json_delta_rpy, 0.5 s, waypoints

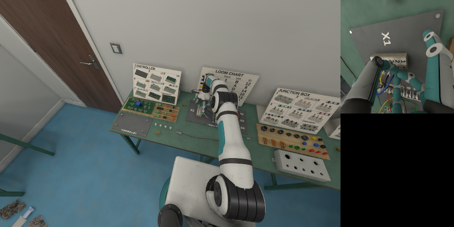R 705 107 899, -28 -1 -96, 45 -88 -12, 3, tips 0 -8 133, 89 -29 145, 5 5 131, -8 10 134, -100 -33 140. Base. Camera 13 205 1760, 53 14 -84, 25 -97 0

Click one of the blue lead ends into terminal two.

{"arm": {"position": {"x": 0.0, "y": 0.0, "z": -0.8}, "rotation": {"roll": 0.2, "pitch": 0.4, "yaw": -0.1}, "grip": 0.12, "thumb": {"thumb_x": 0.0, "thumb_y": -8.6, "thumb_z": -0.5}, "index": {"index_x": 12.0, "index_y": -3.5, "index_z": -6.5}, "middle": {"middle_x": 4.9, "middle_y": 7.4, "middle_z": 0.4}, "ring": {"ring_x": -4.7, "ring_y": 6.1, "ring_z": -1.6}, "little": {"little_x": -6.0, "little_y": -2.0, "little_z": -5.0}}, "base": {"forward": 0.0, "left": 0.2, "turn_left": 0.0}}
